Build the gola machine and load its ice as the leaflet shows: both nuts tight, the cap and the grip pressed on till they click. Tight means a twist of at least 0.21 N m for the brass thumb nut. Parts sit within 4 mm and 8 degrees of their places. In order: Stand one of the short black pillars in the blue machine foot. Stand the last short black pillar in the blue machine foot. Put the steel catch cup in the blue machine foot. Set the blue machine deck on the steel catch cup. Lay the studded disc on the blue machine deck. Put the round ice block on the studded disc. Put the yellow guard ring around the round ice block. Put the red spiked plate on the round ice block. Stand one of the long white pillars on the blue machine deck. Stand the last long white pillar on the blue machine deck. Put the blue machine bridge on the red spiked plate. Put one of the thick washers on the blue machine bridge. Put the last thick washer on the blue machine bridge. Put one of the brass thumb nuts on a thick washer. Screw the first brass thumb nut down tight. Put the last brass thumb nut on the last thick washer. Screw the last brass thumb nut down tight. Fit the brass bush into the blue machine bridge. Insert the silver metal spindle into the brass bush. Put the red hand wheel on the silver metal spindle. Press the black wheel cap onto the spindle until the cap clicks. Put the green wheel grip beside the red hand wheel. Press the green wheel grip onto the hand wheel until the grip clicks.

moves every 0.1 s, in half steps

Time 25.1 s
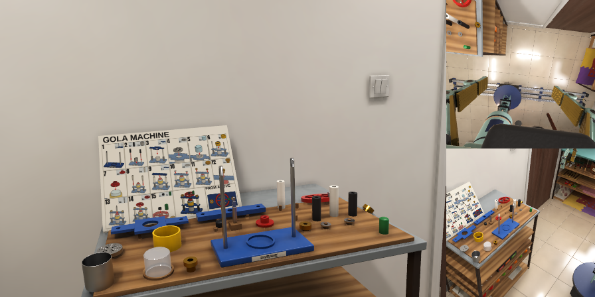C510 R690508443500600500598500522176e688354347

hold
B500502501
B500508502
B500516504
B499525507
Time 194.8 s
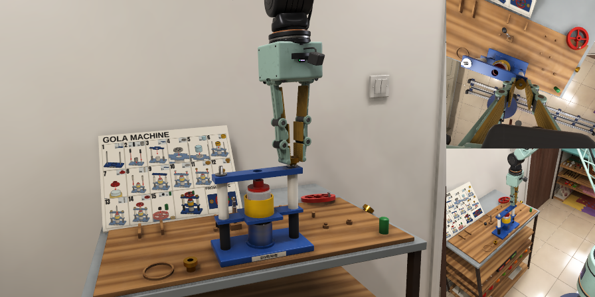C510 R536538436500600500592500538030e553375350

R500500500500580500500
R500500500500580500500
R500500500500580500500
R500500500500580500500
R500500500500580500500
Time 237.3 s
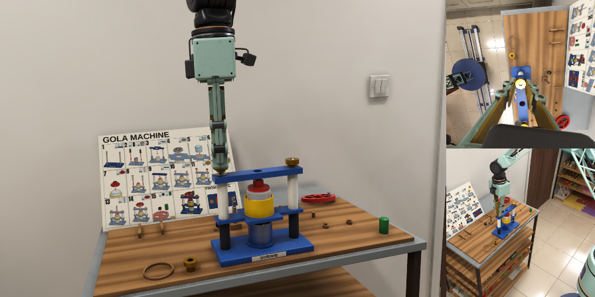C510 R495536426499600500505500600030e532375343

R501500498498582499500
R501500498498582499500
R501500498500582500500
R501500498500582500500
R501500498498582499500
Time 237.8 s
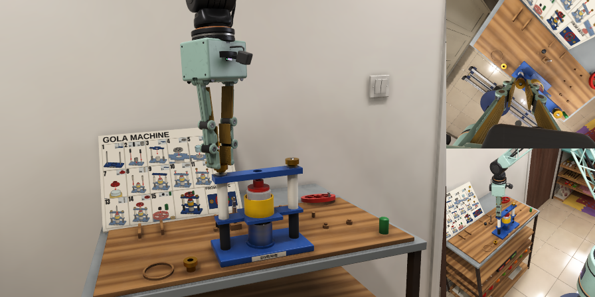C510 R495536426500600500573500568030e532375343

R501500498498582499500
R501500498500582500500
R501500498500582500500
R501500498497582501500
R501500498497582501500
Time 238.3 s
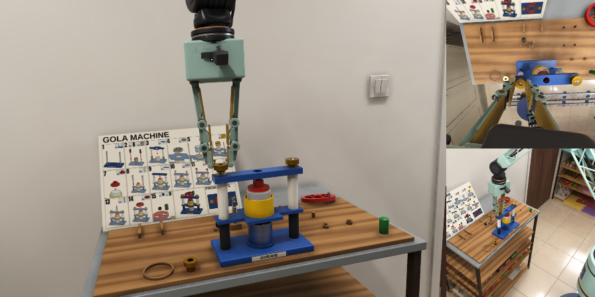C510 R495536426500600500600500506030e532375343

R499500497500582500500
R499500497500582500500
R499500497500582500500
R501500498499582502500
R499500497499582502500
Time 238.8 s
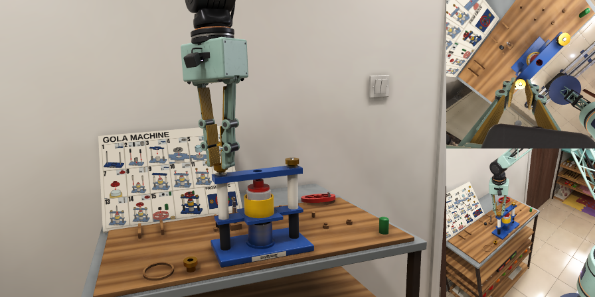C510 R495536426500600500570500429030e532375343

R499500497499582502500
R499500497500582500500
R498500499499582502500
R498500499499582502500
R498500499499582502500
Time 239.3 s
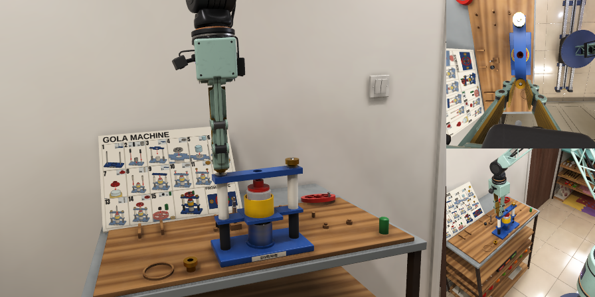C510 R495536426500600500501500400030e532375343

R498500499500582500500
R498500499500582500500
R498500499500582500500
R498500499499580502500
R500500500499576502510
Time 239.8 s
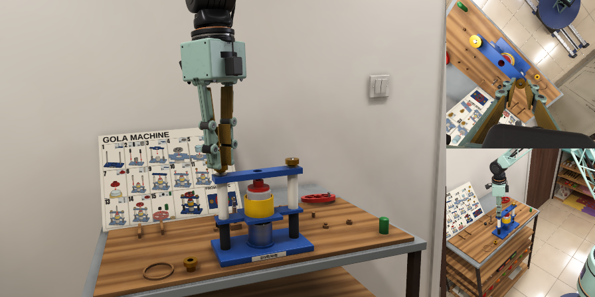C510 R495536426500600500431500427030e532375343

R500500500500548500500
hold
hold
R500500500499494502500
R500500500499466502500
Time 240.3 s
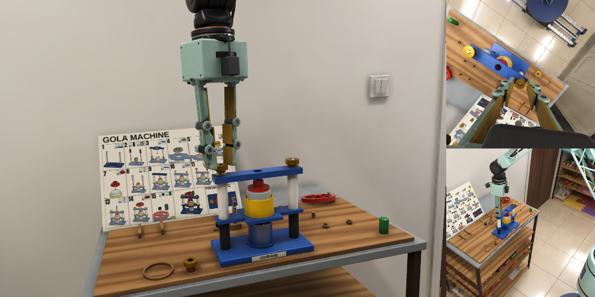C510 R495536426500600500424500435040e532375343

R500500500500436500500
R500500500500420500500
R500500500500418500500
R500500500500420500500
R498500499500420500500
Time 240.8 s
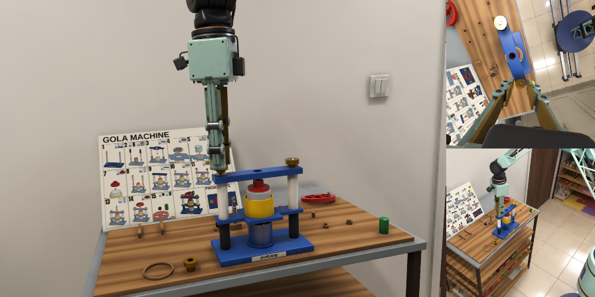C510 R495536426500600500481500402040e532375344

R500500500500420500500
R500500500500420500500
R500500500500420500500
R500500500500420500500
R500500500500420500500
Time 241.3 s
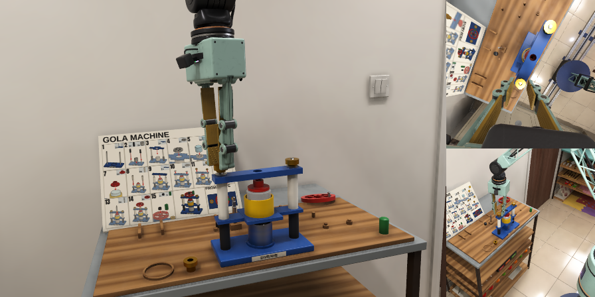C510 R495536426500600500560500420040e532375344

R500500500500420500500
R500500500500420500500
R500500500500420500500
R500500500500420500500
R500500500500420500500
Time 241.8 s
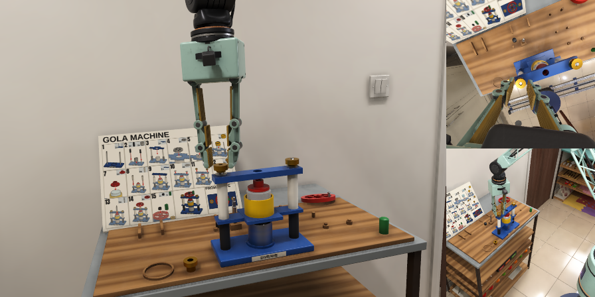C510 R495536426500600500599500484040e532375344

R500500500500420500500
R500500500500420500500
R500500500500420500500
R500500500500420500500
R500500500500420500500
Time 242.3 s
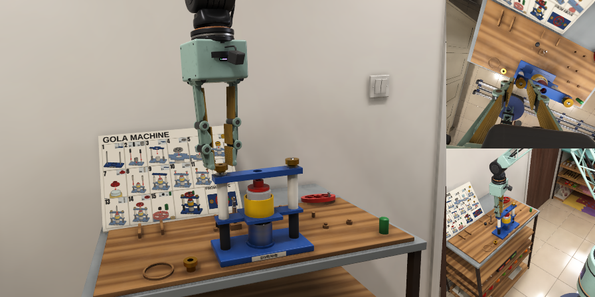C510 R495536426500600500583500556040e532375343

R500500500500420500500
R500500500500420500500
R500500500500420500500
R500500500500420500500
R500500500500420500500
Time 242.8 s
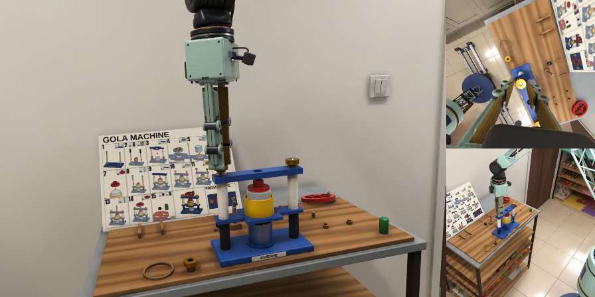C510 R495536426500600500521500598040e532375343

R500500500500420500500
R500500500500420500500
R500500500500420500500
R500500500500420500500
R500500500500420500500
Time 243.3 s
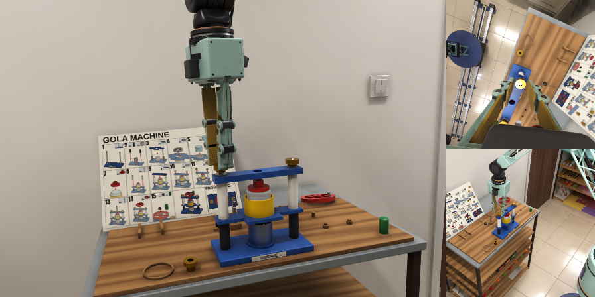C510 R495536426500600500447500585040e531375343

R500500500499420502500
R500500500499420502500
R502500501500420500500
R500500500502420501500
R500500500502420501500
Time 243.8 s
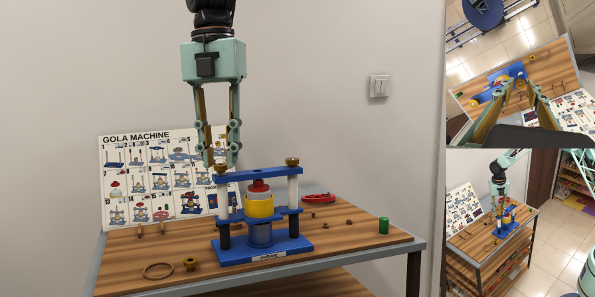C510 R495536426500600500405500532040e532375343

R501500498500420500500
R500502500500430500500
R500508500500462500500
R500512500500488500500
hold
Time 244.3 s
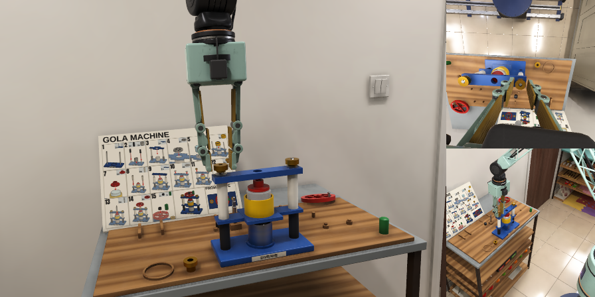C510 R495538426500600500401500484040e532376344

hold
hold
R500500500500502500481
hold
hold
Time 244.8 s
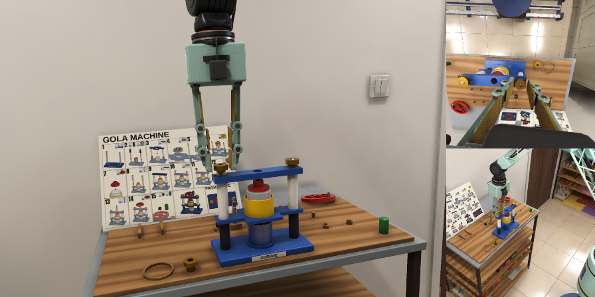C510 R495538425500600500401500485036e531376344

hold
hold
hold
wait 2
R500500500500534500500
R500500500500568500500
